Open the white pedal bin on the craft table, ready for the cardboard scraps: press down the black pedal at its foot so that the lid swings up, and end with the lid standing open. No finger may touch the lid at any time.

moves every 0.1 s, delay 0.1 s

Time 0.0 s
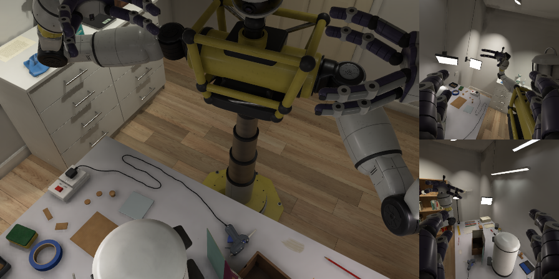C549 R438623453556507417418491444202t529383735i529616735m471616735r471384735e335713563 L570618413404507528525475594202t529617735i529383734m471383734r471617734e649730376

hold
Rt500512505i500494503m500494503r500506503
Rt500558516i500470511m500470511r500530511
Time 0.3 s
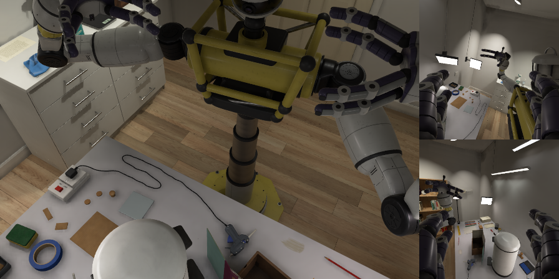C549 R438623453556507417418491444202t529386736i529616735m471616735r471384735e335713563 L570618413404507528525475594202t529617735i529383734m471383734r471617734e649730376

Rt500609511i500435516m500435516r500565516
Rt500642483i500421512m500421512r500579512
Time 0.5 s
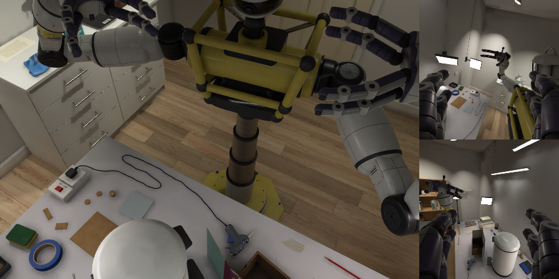C549 R438623453556507417418491444122t529441751i529589745m471589745r471411745e335713563 L570618413404507528525475594202t529617735i529383734m471383734r471617734e649730376

Rt500620462i500429504m500429504r500571504
Rt500567467
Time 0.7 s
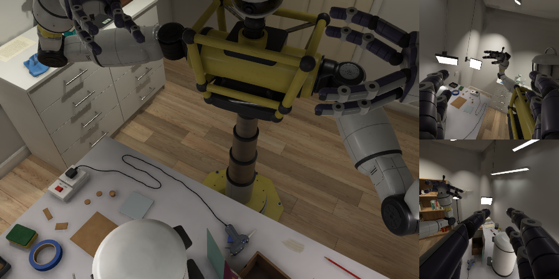C549 R438623453556507417418491444000t529529734i529545752m471538751r471462751e335713563 L570618413404507528525475594202t529617735i529383734m471383734r471617734e649730376

Rt500531480i500486499m500488499r500512499
Rt498526481i500473497m500498499r500502499
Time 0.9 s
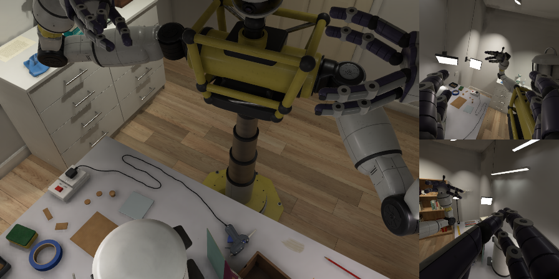C549 R438623454556507417418491444000t529533732i529550752m471521750r471479750e335713563 L570618413404507528525475594202t529617735i529383734m471383734r471617734e649730376

Rt492511491i500456482m500493487r500507487
Rt480486499i500455457m500488460r500512460
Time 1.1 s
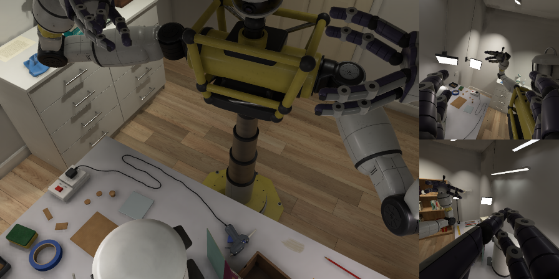C549 R438623453556507417418491444000t528533732i529548751m471519747r471481747e335713563 L570618413404507528525475594202t529617735i529383734m471383734r471617734e649730376

Rt474468502i500469431m500497433r500503433
Rt477466503i500476432m500506440r500494440
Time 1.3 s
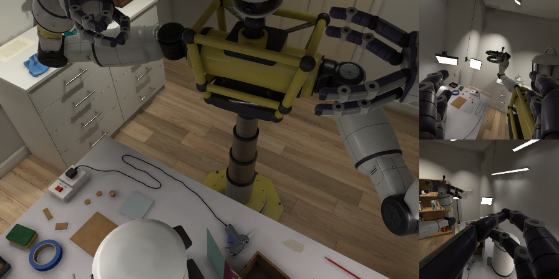C549 R438623454556507417418491444000t517528730i529539738m471511725r471489725e335713563 L570618413404507528525475594202t529617735i529383734m471383734r471617734e649730376

Rt492481501m500507463r500493463
Rt496492500i500507491m500504491r500496491
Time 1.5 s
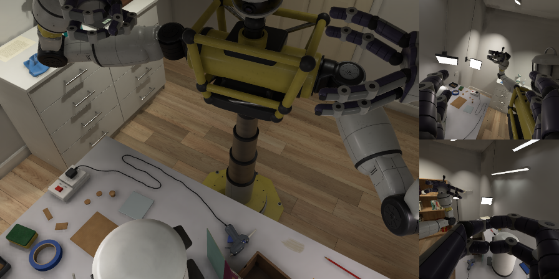C549 R438623454556507417418491444000t502500733i529518679m471515677r471485677e335713563 L570618413404507528525475594202t529617735i529383734m471383734r471617734e649730376

Rt498498500i500502495m500503496r500497496
Rt499500500m500501497r500499497
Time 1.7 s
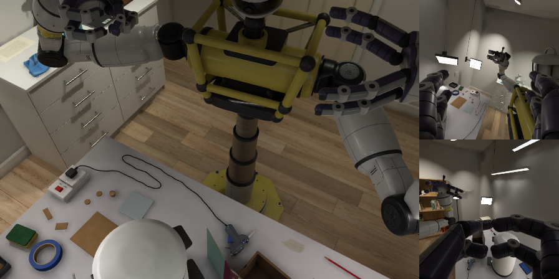C549 R438623453556507417418491444000t500498734i529520678m471517677r471483676e335713563 L570618413404507528525475594202t529617735i529383734m471383734r471617734e649730376

R500504497501501499500i500499496
R501510493504503496500i500499498
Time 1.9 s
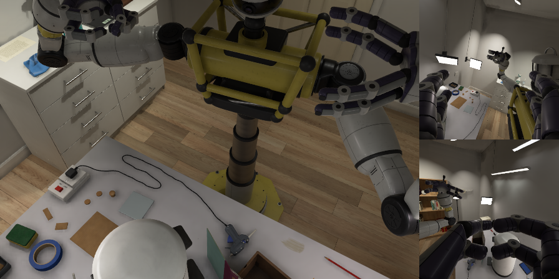C549 R438624453556507417417492444000t500499733i529520674m471518673r471482673e335713563 L570618413404507528525475594202t529617735i529383734m471383734r471617734e649730376

R501516488506505493500t500501500
R502521484508507492500
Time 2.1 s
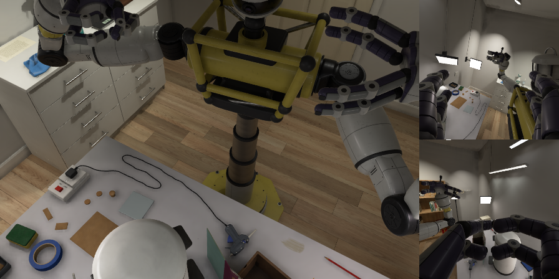C549 R438626451554508416416497446000t500499733i529519674m471518673r471482673e335713564 L570618413404507528525475594202t529617735i529383734m471383734r471617734e649730376

R502526481509508491500t500500501i500499500
R503529479510509490500i500499500
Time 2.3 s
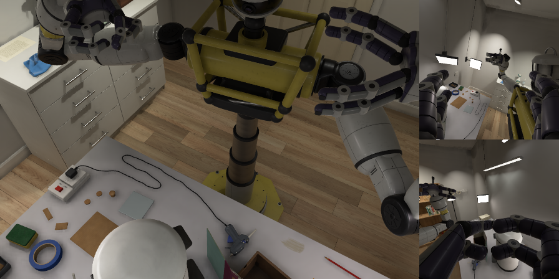C549 R438631447550510414413506451000t500500733i529519674m471518673r471482673e335712565 L570618413404507528525475594202t529617735i529383734m471383734r471617734e649730376

R503532479511509489500t500500501
R504533479511509489500
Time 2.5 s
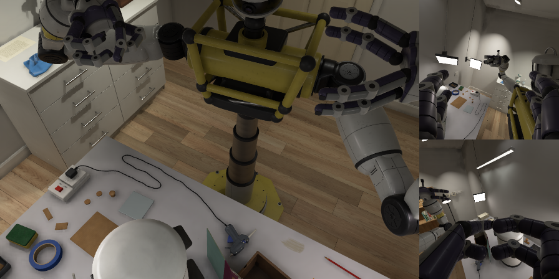C549 R439640441544514411411520459000t500500734i529518674m471518673r471482673e335711565 L570618413404507528525475594202t529617735i529383734m471383734r471617734e649730376

R504533479511509490500
R505535479512509490500
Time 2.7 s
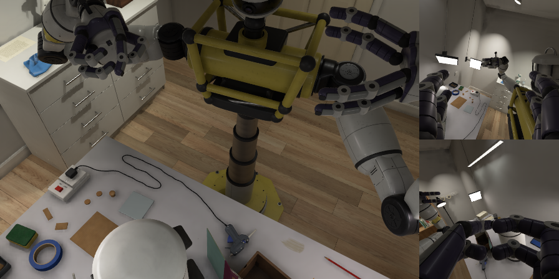C549 R439647436539518410411531467000t500500734i529518674m471518673r471482673e335711563 L570618413404507528525475594202t529617735i529383734m471383734r471617734e649730376

R506536479512509489500
R507537480511509489500
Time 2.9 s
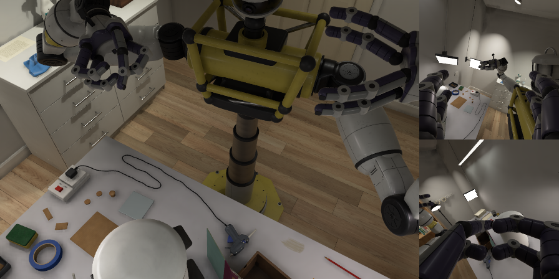C549 R440655431535522409412541476000t500500734i529518674m471518673r471482673e335712558 L570618413404507528525475594202t529617735i529383734m471383734r471617734e649730376

R507539480511510490500
R507540479512510490500
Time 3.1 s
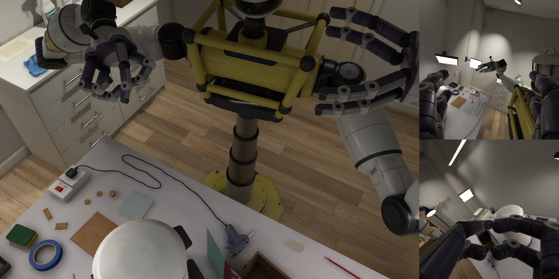C549 R442664427531527409415550486000t500500734i529518674m471518673r471482673e336713553 L570618413404507528525475594202t529617735i529383734m471383734r471617734e649730376

R508541479512509490500
R509543480512509490500
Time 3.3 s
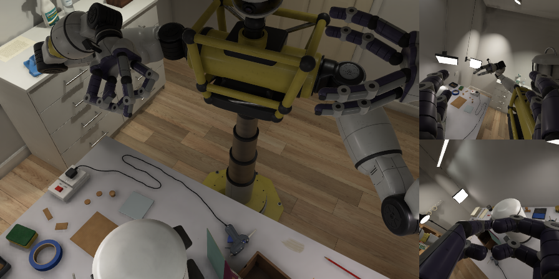C549 R443671423528531409418556493000t500500734i529518674m471518673r471482673e336714550 L570618413404507528525475594202t529617735i529383734m471383734r471617734e649729376

R510545481511509490500
R511547481511509490500e509511469
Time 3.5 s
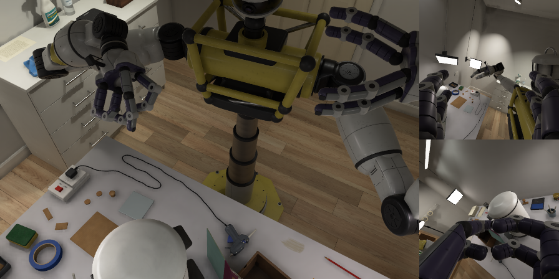C549 R445683418525537411424565506000t500500734i529518674m471518673r471482673e338717540 L570618413404507528525475594202t529617735i529383734m471383734r471617734e649729376

R512548482511509490500e510512469
R512548483511509490500e510514471
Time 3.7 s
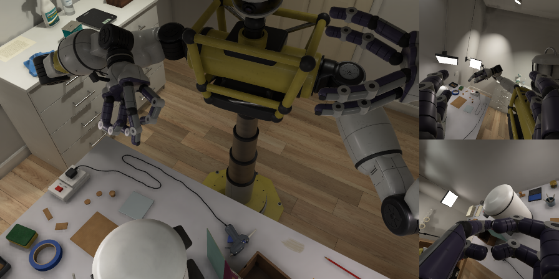C549 R447691415523541412429569514000t500500734i529518674m471518673r471482673e339719537 L570618413404507528525475594202t529617735i529383734m471383734r471617734e649729376

R513550484511508491500
R513550484511508491500
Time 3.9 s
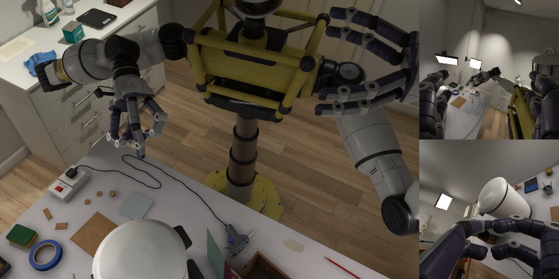C549 R450704410520548414437573526000t500500734i529518674m471518673r471482673e342724528 L570618413404507528525475594202t529617735i529383734m471383734r471617734e649729376

R514550486510508492500
R514550487509507492500
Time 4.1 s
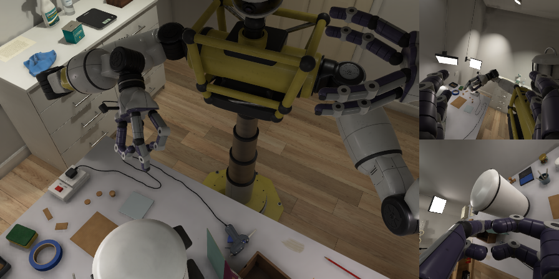C549 R453716407519553417444575535000t500500734i529518674m471518673r471482673e345730523 L570618413404507528525475594202t529617735i529383734m471383734r471617734e649729376

R514550488508506493500
R513550489508506494500
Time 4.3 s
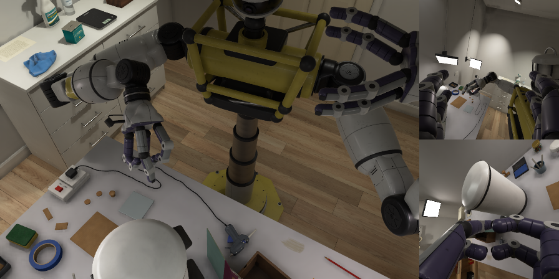C549 R456727404519556419451576542000t500500734i529518674m471518673r471482673e348736519 L570618413404507528525475594202t529617735i529383734m471383734r471617734e649729376

R515551489508506494500e513527486
R515551490507505494500e512526491
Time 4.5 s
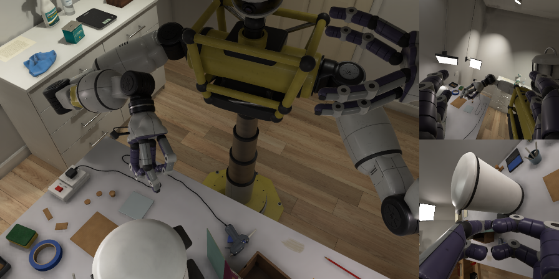C549 R459738402518560422456576548000t500500734i529518674m471518673r471482673e351742516 L570618413404507528525475594202t529617735i529383734m471383734r471617734e649729376

R514551491506505494500
R514551492505504495500
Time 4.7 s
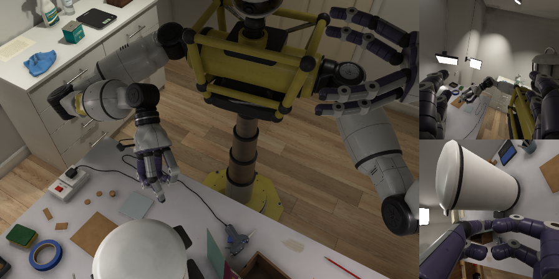C549 R462749400518563424462575553000t500500734i529518674m471518673r471482673e354748515 L570618413404507528525475594202t529617735i529383734m471383734r471617734e649730376

R514552492504503496500
R514552492504503496500
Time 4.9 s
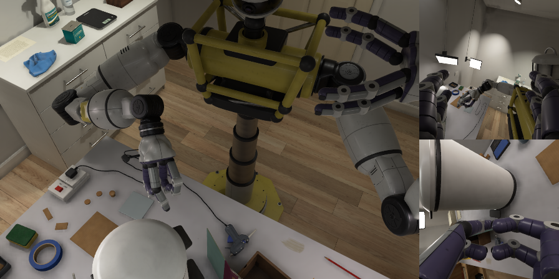C549 R465760398518565426466575557000t500500734i529518674m471518673r471482673e357755514 L570618413404507528525475594202t529617735i529383734m471383734r471617734e649729375

R512549492503503497500
R509545493502502498500e510523505
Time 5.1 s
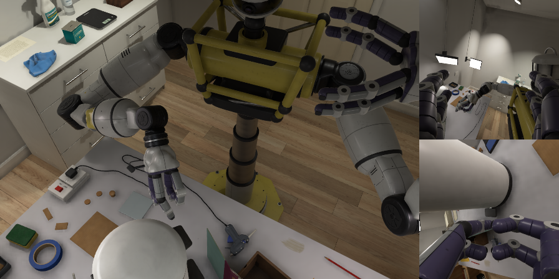C549 R467771396518566427469574560000t500500734i529518674m471518673r471482673e360761515 L570618413404507528525475594202t529617735i529383734m471383734r471617734e649729376

R508537494e507518506
R505529495500500499500e505514507
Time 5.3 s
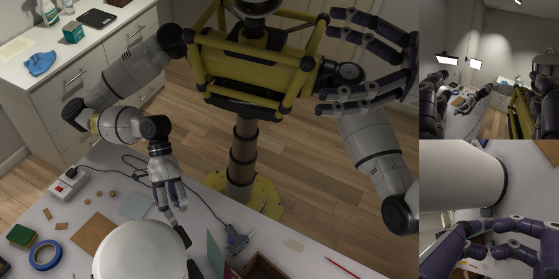C549 R469780395518567428470574561000t500500734i529518674m471518673r471482673e361765516 L570618413404507528525475594202t529617735i529383734m471383734r471617734e649730376

R503519497
R500507499500500500500
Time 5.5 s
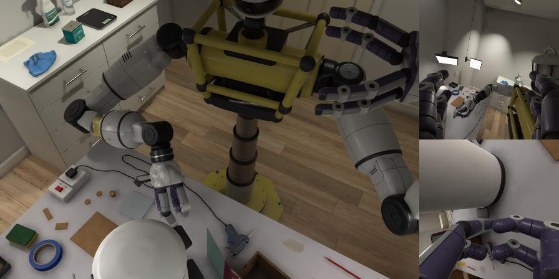C549 R470784394519567428471574561000t500500734i529518674m471518673r471482673e362768517 L570618413404507528525475594202t529617735i529383734m471383734r471617734e649730376

hold
hold
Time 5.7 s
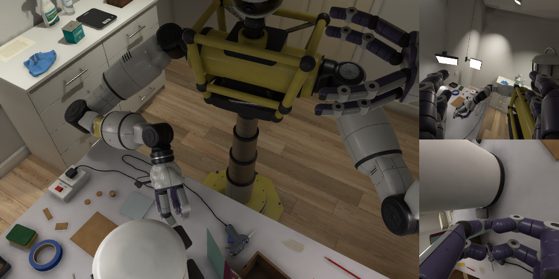C549 R470784394518567428471574561000t500500734i529518674m471518673r471482673e362768517 L570618413404507528525475594202t529617735i529383734m471383734r471617734e649730376

R501500498
R506501488501500500500
R513502477502500500500
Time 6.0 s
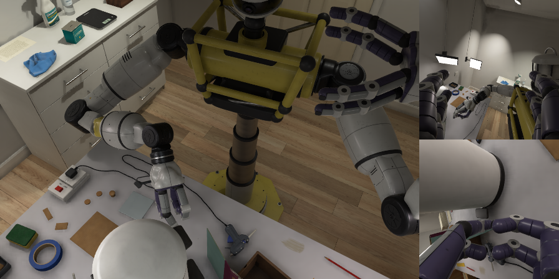C549 R470784393518567428471574561000t500500734i529518674m471518673r471482673e363768515 L570618413404507528525475594202t529617735i529383734m471383734r471617734e649730376

R519505467503500501500
R520508464503500501500
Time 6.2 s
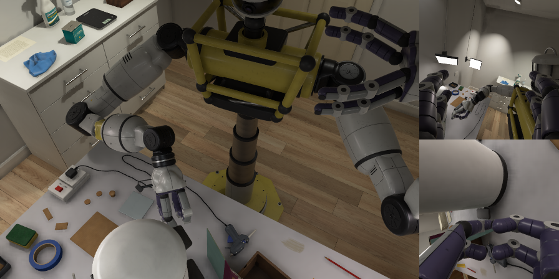C549 R474785387519568429471572562000t500500734i529518674m471518673r471482673e368768507 L570618413404507528525475594202t529617735i529383734m471383734r471617734e649730376

R520513464503500501500
R518519467502500501500
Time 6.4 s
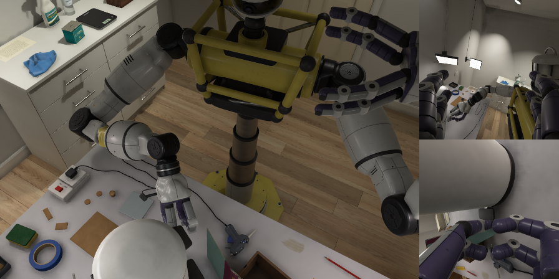C549 R478788379518571432470570565000t500500734i529518674m471518673r471482673e374769499 L570618413404507528525475594202t529617735i529383734m471383734r471617734e649730376

R514523476501501501500
R509524486501501500500
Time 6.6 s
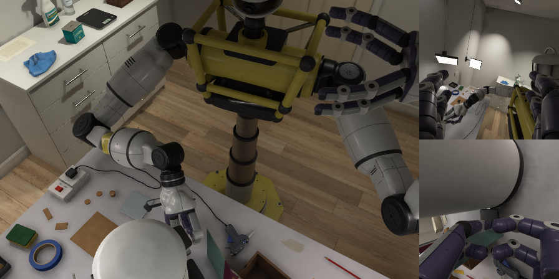C549 R482792372517573433469568566000t500500734i529518674m471518673r471482673e379770495 L570619413404507528525475594202t529617735i529383734m471383734r471617734e649729376

R504519494500500500500
R500513498
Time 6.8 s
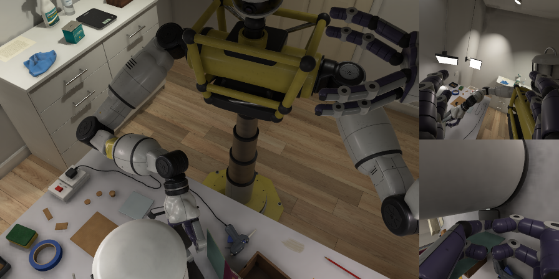C549 R483797370517574434470567568000t500500734i529518674m471518673r471482673e381772494 L570618413404507528525475594202t529617735i529383734m471383734r471617734e649730376

R500506500
R500502501
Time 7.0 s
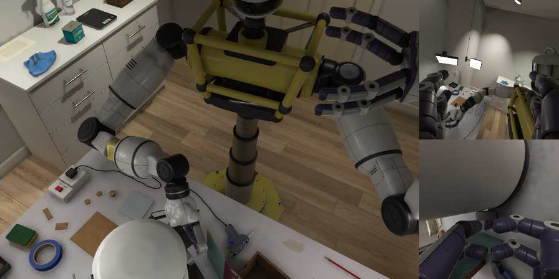C549 R483800369517573434469567567000t500500734i529518674m471518673r471482673e380773495 L570618413404507528525475594202t529617735i529383734m471383734r471617734e649730376

hold
R500501500
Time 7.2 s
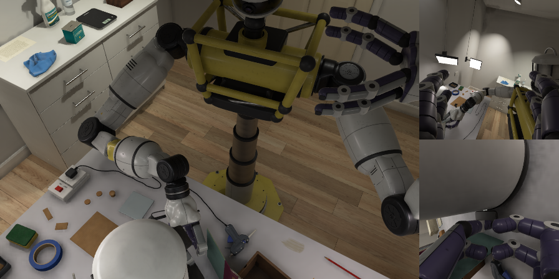C549 R483800369517573434469568567000t500500735i529518674m471518673r471482673e380773495 L570618413404507528525475594202t529617735i529383734m471383734r471617734e649730376

hold
hold
R500511500
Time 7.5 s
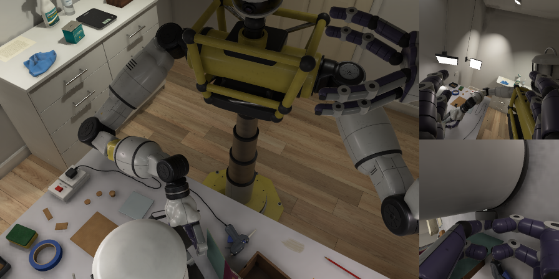C549 R483800369517573434469568567000t500500735i529518674m471518673r471482673e380773495 L570618413404507528525475594202t529617735i529383734m471383734r471617734e649730376

R500524500501500500500
R500545500502500501500t500502500e503513509
